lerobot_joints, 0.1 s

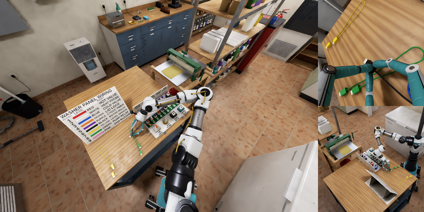R joints 51 105 -42 131 131 -47 122, 476 -297 58, 29 64 -71, -17 -70 -70, 5, tips 0 -2 197, 11 4 199, -12 3 199. Torso joints 195. Base. Head -71 56. Camera 180 -78 902, 18 -53 -83, -95 -32 0
{"j1.pos": 51.1, "j2.pos": 105.3, "j3.pos": -42.5, "j4.pos": 131.4, "j5.pos": 130.8, "j6.pos": -47.0, "j7.pos": 121.6, "grip.pos": 3, "thumb_x.pos": 0.0, "thumb_y.pos": -2.3, "thumb_z.pos": 196.9, "index_x.pos": 11.1, "index_y.pos": 4.2, "index_z.pos": 199.5, "middle_x.pos": -12.3, "middle_y.pos": 3.3, "middle_z.pos": 198.9, "t1.pos": 195.3, "forward.pos": 0.0, "left.pos": 0.0, "turn_left.pos": 0.0, "pan.pos": -71.4, "tilt.pos": 55.9}

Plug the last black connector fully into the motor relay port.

{"j1.pos": 60.0, "j2.pos": 109.8, "j3.pos": -40.8, "j4.pos": 128.5, "j5.pos": 137.7, "j6.pos": -57.9, "j7.pos": 100.4, "grip.pos": 3, "thumb_x.pos": 0.0, "thumb_y.pos": 7.4, "thumb_z.pos": 193.2, "index_x.pos": -8.9, "index_y.pos": -5.2, "index_z.pos": 191.3, "middle_x.pos": 8.3, "middle_y.pos": -4.3, "middle_z.pos": 190.9, "t1.pos": 195.4, "forward.pos": -0.1, "left.pos": -0.1, "turn_left.pos": 0.0, "pan.pos": -71.4, "tilt.pos": 55.8}
